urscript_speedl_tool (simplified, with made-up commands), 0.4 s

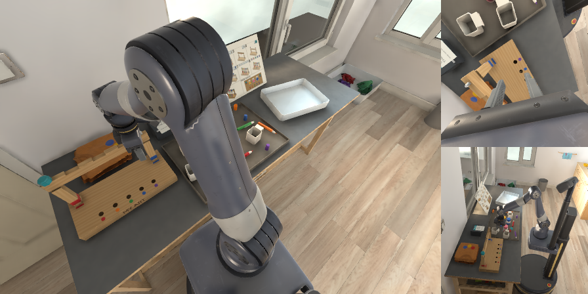R -271 532 377, -2 100 -1, 41 0 -91, 44. Base. Camera 784, 0 80 60, 100 0 0

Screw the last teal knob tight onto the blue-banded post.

speedl(in_tool([0.258, 0.028, 0.094, 0.02, 0.01, 0.17]), a=5)
rq_move(154)
set_base([0.000, 0.000, 0.000])
